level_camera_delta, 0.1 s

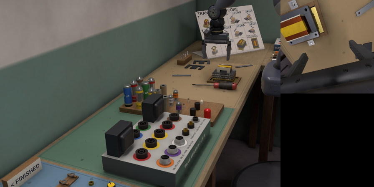R 353 434 1526, 0 100 0, -88 0 48, 110. Base. Camera 1329, -2 37 93, 100 7 0

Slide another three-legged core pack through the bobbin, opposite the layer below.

R468515551500502501500 B500500500
